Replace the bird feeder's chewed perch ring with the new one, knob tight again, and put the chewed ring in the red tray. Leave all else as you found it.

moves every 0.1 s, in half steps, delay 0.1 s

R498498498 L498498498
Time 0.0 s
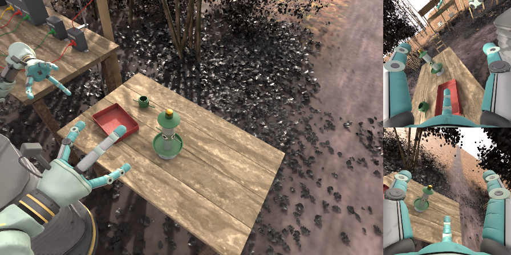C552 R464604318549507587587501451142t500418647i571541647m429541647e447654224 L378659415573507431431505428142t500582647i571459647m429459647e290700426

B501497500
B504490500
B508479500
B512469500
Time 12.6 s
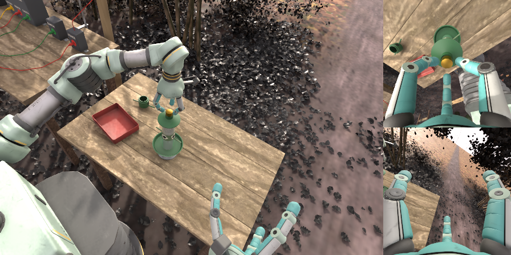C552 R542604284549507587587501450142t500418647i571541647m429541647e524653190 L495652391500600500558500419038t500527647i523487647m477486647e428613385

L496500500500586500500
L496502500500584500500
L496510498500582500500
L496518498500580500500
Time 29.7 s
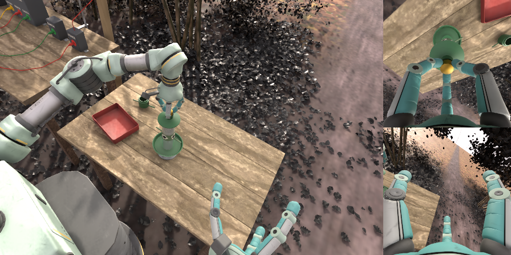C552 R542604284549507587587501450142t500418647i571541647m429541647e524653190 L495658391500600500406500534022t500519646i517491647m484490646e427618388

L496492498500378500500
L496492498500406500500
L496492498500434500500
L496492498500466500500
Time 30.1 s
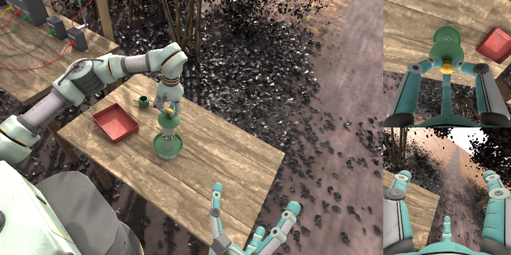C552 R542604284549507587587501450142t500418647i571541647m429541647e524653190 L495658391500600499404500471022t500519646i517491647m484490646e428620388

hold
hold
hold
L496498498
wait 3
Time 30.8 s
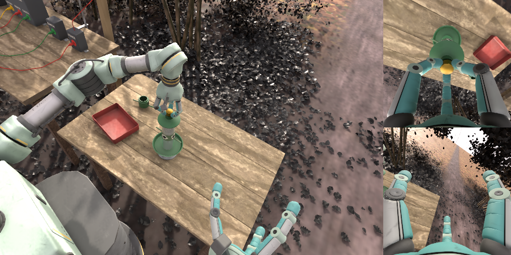C552 R542604284549507587587501450142t500418647i571541647m429541647e524653190 L495658391500600499406500465022t500519646i517491647m484490646e428621388

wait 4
L496494498500502500500t500491496i487506493m510507495
L496492498500506500500t500497499i496502499m503502499
L496492498500518500500t500501500i501500500m499500500
L496492498500536498500t500502500i502499500m498499500
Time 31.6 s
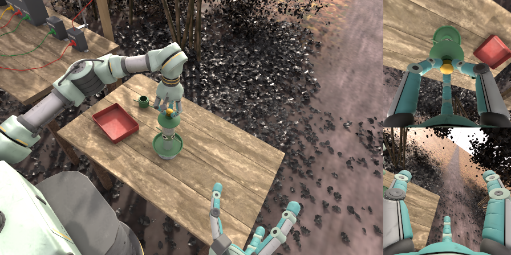C552 R542604284549507587587501450142t500418647i571541647m429541647e524653190 L495657391500600499404499472025t500520647i518490647m482489647e428620388

L496494498502570498500t500503499i503499499m498498499
L496498500500600500500t500503500i503499500
L496500500500620500500t500502500
L498500500500630500500
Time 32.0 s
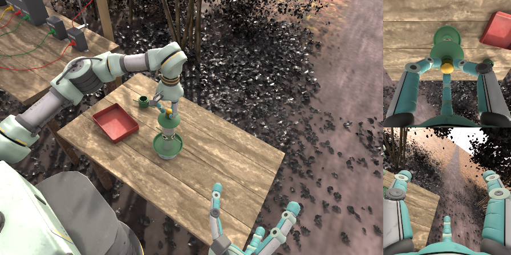C552 R541604284549507587587501450142t500418647i571541647m429541647e524653190 L495657391500600500403500526030t500523646i520489647m480488646e427618387

L496498500500634500500t500501500i501499500m499500500
L496498500500634500500
L496498500500634500500m499500501
L496498498500634498500i500499500
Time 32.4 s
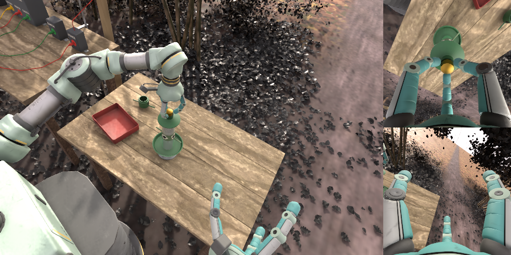C552 R541604284549507587587501450142t500418647i571541647m429541647e524653190 L495657391499600500457500590031t500524646i521489647m480488646e426614386

L496498498500634498500t500501500
L496498498500634500500
L496498500500636500500e505496493
L498498500500636500500
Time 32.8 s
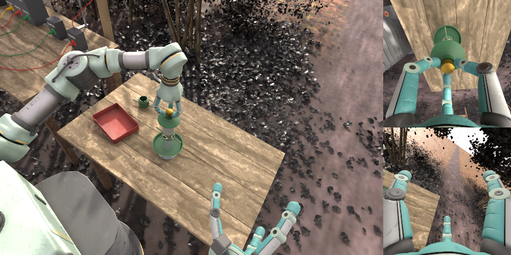C552 R541604284549507587587501450142t500418647i571541647m429541647e524653190 L495657391500600500541500591032t500525646i521488647m479487647e426612386

L496498500500634500500
L496498498500634500500
L496498498500636500500
L496498498500636498500
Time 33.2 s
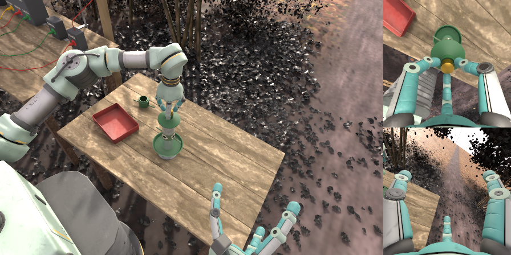C552 R541604284549507587587501450142t500418647i571541647m429541647e524653190 L495657391499600500599501517032t500525646i521488647m479487647e426610385

L496498500500634498500
L496498500500634500500
L496498500500634500500
L498498498500634500500
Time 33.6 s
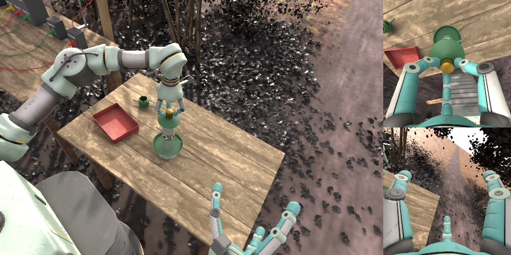C552 R541604284549507587587501450142t500418647i571541647m429541647e524653190 L495657391500600500583500444032t500525646i521488647m479487647e425608384

L496498498500636500500
L496498500500634500500
L496498500500630500500
L498498500500622500500
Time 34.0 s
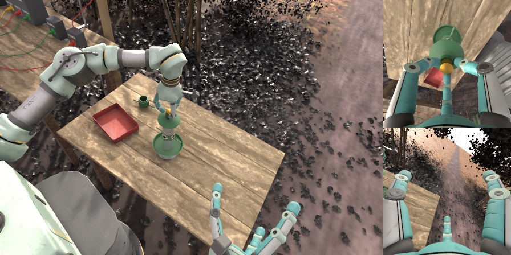C552 R541604284549507587587501450142t500418647i571541647m429541647e524653190 L495658391500600500512500401032t500525646i521488647m479487647e425607384

L498498498500596500500
L496498498500566500500
L496498498500534500500
L496498500498514500500
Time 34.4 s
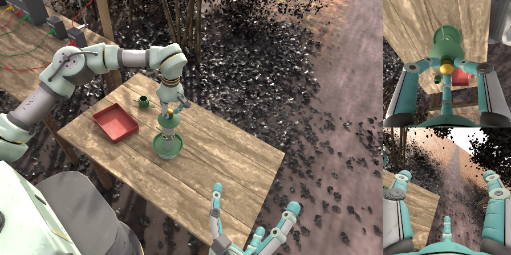C552 R542604284549507587587501450142t500418647i571541647m429541647e524653190 L495658391500600500464500407032t500525646i521488647m479487647e425606383

hold
hold
hold
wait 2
L496500500
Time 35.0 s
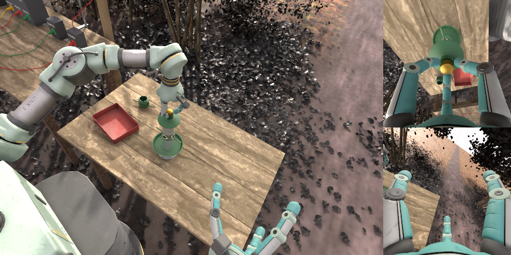C552 R541604284549507587587501450142t500418647i571541647m429541647e524653190 L495658391500600500463500407032t500525646i521488647m479487647e425607383

hold
hold
hold
L496498498502498500500t500497500i496502500m504503500
L498496498502494500500t500496500m505503500
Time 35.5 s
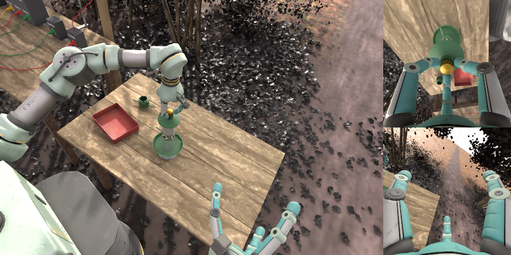C552 R541604284549507587587501450142t500418647i571541647m429541647e524653190 L495658391500600500463500407032t500524646i521488647m480488647e425607383

L498496500500480500500i495502500m505503500
L498496500500462498500t500496501i495503500m503502500e506510501
L496498500500430498500t500496500i499500499m501501499
L496498498500402500500t500498499i496502498m506504497
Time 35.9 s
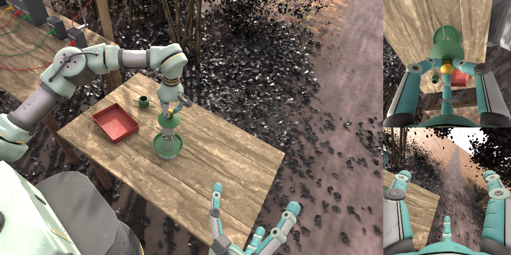C552 R542604284549507587587501450142t500418647i571541647m429541647e524653190 L495658391500600500486500401025t500520647i518491647m482489648e425607384

L496498500500380500500t500494497i489505495m512508494
L496496500500370500500t500492496i486507494m514509493
L496496498500366500500t500491496i486506494m513509493
L496496498500364500500t500490495i485506493m515510492
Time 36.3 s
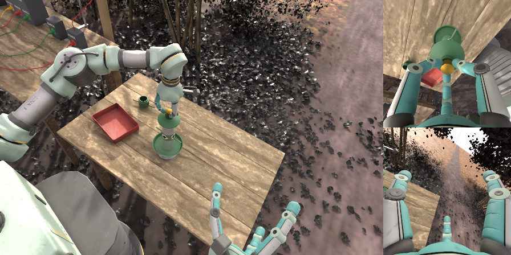C552 R541604284549507587587501450142t500418647i571541647m429541647e524653190 L495658392500600500561500421022t500520646i517491647m484490647e425608384

L498496498500364500500t500489494i484507491m516511491
L496494498500364500500t500488494i483508491m517511490e508514501
L496494498500366500500
L496494498502366500500t500489495
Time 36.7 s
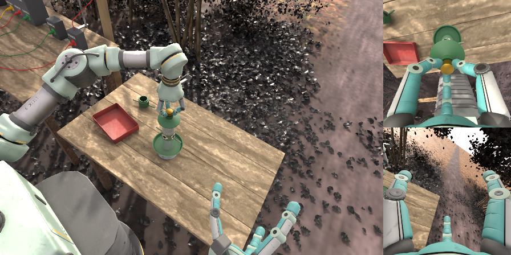C552 R541604284549507587587501450142t500418647i571541647m429541647e524653190 L495658392499600500600501496022t500519646i516491646m484490647e426610385

L498494498502366500500
L498494498502364500500
L498494498500364498500
L498494498500364498500
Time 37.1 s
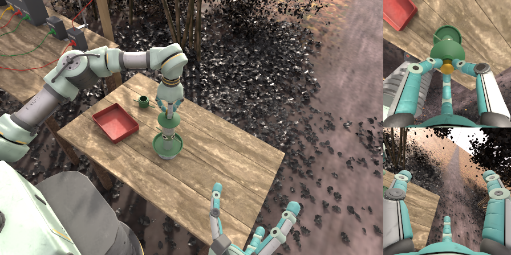C552 R541604284549507587587501450142t500418647i571541647m429541647e524653190 L495658391499600500567500574022t500519646i517491646m484490647e426611385

L498494500500366500500i483507491m516512491e508514499
L496494500500366500500
L496494500500364500500
L496492500500364500500
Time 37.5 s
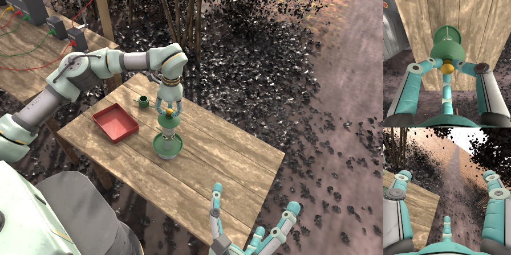C552 R542604284549507587587501450142t500418647i571541647m429541647e524654190 L495658391500600500487500599022t500520646i517491646m484490647e426614386

L496492500500364500500
L496492500502364500500e510518499
L496492500502366500500
L496492500500366500500
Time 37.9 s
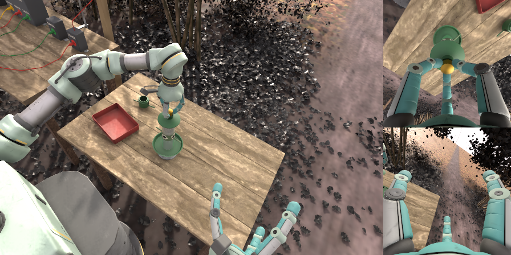C552 R542604284549507587587501450142t500418647i571541647m429541647e524653190 L495658391500600500416500554022t500520646i517491646m484490647e427617387

L496492500500370500500
L496492498500378500500
L496492498500404500500
L496492498500434500500
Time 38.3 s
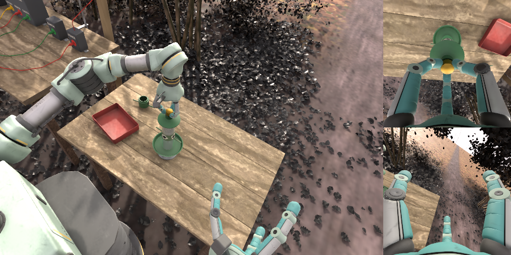C552 R542604284549507587587501450142t500418647i571541647m429541647e524653190 L495657391500600500402500480022t500520646i517491646m484490647e428619387

L496492498500464500500
hold
hold
hold
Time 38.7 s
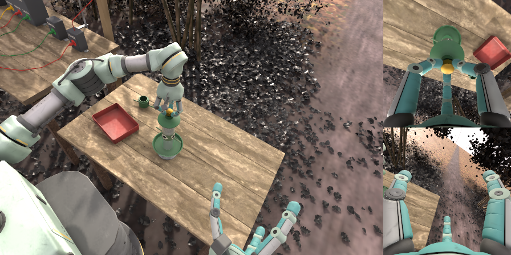C552 R542604284549507587587501450142t500418647i571541647m429541647e524653190 L495657391500600500407500464022t500520646i517491646m484490647e428620387

L494494499500502500500t500491496i487505494m512509494
L494494499500508500500t500497499i495502498m504503498
L494494499500520500500t500501500i501500500m499500500
L494494501500538500500t500502500i502499500m498499500
L494496501500570500500t500504500i503499500m498498500
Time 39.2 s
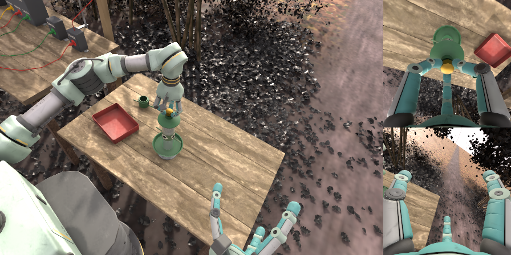C552 R541604284549507587587501450142t500418647i571541647m429541647e524653190 L495657391500600500402500481026t500521646i518490647m481489648e427619387

L494500501500600500500
L496500500500622500500t500501500
L496500498500630500500i502499500m498499500
L498498498500634500500t500499500m498499499
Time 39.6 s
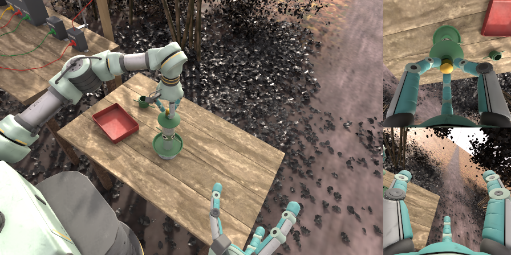C552 R541604284549507587587501450142t500418647i571541647m429541647e524653190 L495657391500600500411500546030t500523646i520489647m480488648e427616387

L496498498500634500500t500501500
L496498500500636500500m499500499e503492494
L496500500498636500500
L498498500498636500500
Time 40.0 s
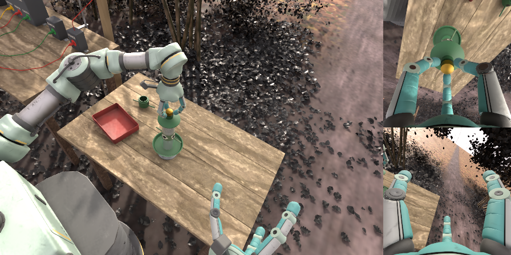C552 R541604284549507587587501450142t500418647i571541647m429541647e524653190 L495657391499600500478500598033t500524646i521488647m479488646e426614386

L498498498500634500500
L496498498500634498500
L496498498500636498500
L496498500500636500500
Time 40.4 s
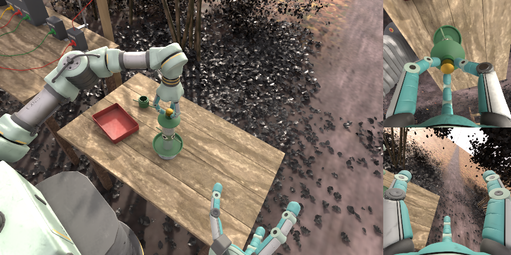C552 R542604284549507587587501450142t500418647i571541647m429541647e524653190 L495657391500600500560500580033t500524646i521488647m479488646e425611386

L496498500500636500500
L496498498500634500500
L496498498500636498500
L496498498500636500500
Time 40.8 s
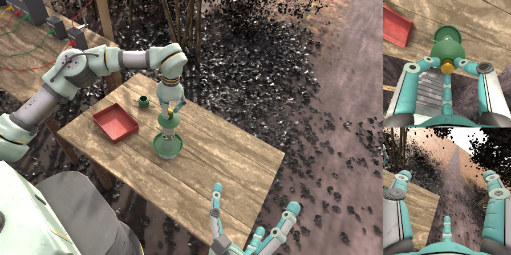C552 R542604284549507587587501450142t500418647i571541647m429541647e524653190 L495657391500600500600500494033t500524646i521488647m479488646e425609385

L496498500500636500500e506502497
L496498500500634500500
L496498500500634500500
L496498500500636500500
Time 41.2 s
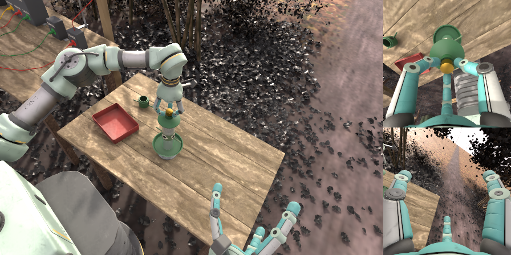C552 R542604284549507587587501450142t500418647i571541647m429541647e524653190 L495658391500600500568500427033t500524646i521488647m479488646e425609385

L498498498500636500500
L498500498498632500500
L496498500498622500500
L496498500500596500500
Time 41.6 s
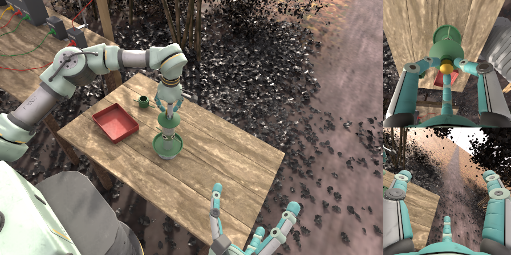C552 R541604284549507587587501450142t500418647i571541647m429541647e524653190 L495658391500600500490500400033t500524646i521488647m479488646e425607384

L496498500500566498500
L496498498500534498500
L496496500500514500500
hold
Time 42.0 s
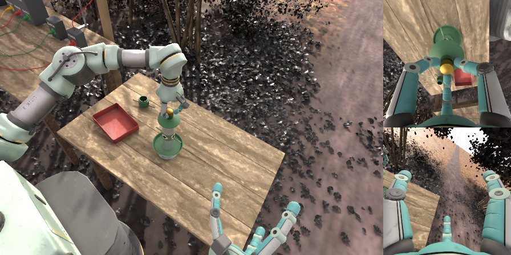C552 R541604284549507587587501450142t500418647i571541647m429541647e524653190 L495658391500600500460500408033t500524646i521488647m479488646e425607384

hold
hold
L496498498500498500500t500496500i495502499m504502500
L496498498500492500500
L496498498500480498500t500496500i495502500m504502500
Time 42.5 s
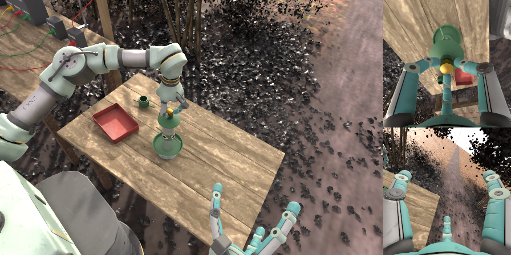C552 R541604284549507587587501450142t500418647i571541647m429541647e524653190 L495658391500600500462500408028t500522646i519489647m481489646e425607384

L498498500500462498500t500496500i500499500m504502500
L496498500500430500500t500496500m500501500
L496498500500400500500t500498499i495502498m503502498
L496498498500378500500t500494497i489507495m508506496
